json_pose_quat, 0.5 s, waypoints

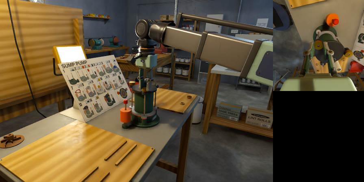R 708 -145 185, 0 0 -100, 99 -12 0, 26. Base. Camera 372 487 406, 49 -81 -32, -86 -52 2
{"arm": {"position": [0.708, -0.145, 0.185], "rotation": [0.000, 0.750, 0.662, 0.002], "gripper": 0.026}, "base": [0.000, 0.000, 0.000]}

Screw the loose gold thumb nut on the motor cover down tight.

{"arm": {"rotation": [0.001, 0.995, 0.100, 0.001], "gripper": 0.000}}
